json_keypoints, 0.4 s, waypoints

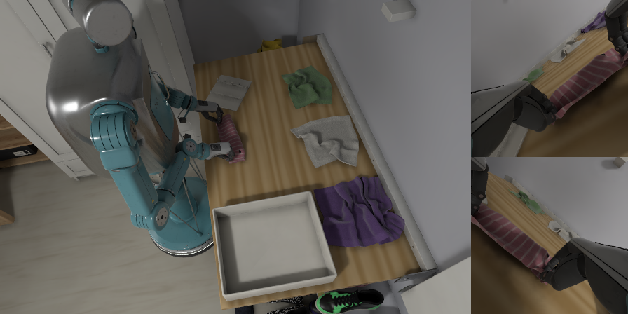R 313 -66 807, 20 9 -97, 98 5 21, 0, tips 17 42 123, 17 54 124, 3 45 124. L 297 136 807, 21 -8 -97, -98 -5 -21, 0, tips 13 -47 121, 23 -53 125, 4 -53 125. Base. Camera 328 -798 1915, 1 55 -84, 98 -18 -11
{"right": {"points": [288.1, -76.9, 923.8, 302.8, -66.1, 804.7, 322.4, -65.2, 808.9], "thumb": [16.6, 41.8, 122.6], "index": [17.2, 54.2, 124.2], "middle": [3.2, 44.5, 124.1]}, "left": {"points": [271.5, 144.8, 923.8, 287.3, 135.4, 804.8, 306.8, 136.3, 809.0], "thumb": [13.5, -46.9, 121.4], "index": [22.6, -53.0, 125.2], "middle": [4.1, -53.4, 125.2]}, "base": [0.0, 0.0, 0.000]}

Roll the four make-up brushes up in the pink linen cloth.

{"right": {"points": [287.0, -77.2, 922.4, 301.7, -66.5, 803.3, 321.3, -65.4, 807.5], "thumb": [19.3, 67.5, 109.6], "index": [19.8, 36.4, 116.0], "middle": [5.5, 36.1, 118.8]}, "left": {"points": [270.1, 144.5, 921.7, 286.0, 135.0, 802.8, 305.5, 136.0, 807.0], "thumb": [19.1, -70.1, 109.1], "index": [19.1, -33.2, 115.1], "middle": [4.9, -42.6, 119.2]}, "base": [0.0, -0.2, 0.000]}
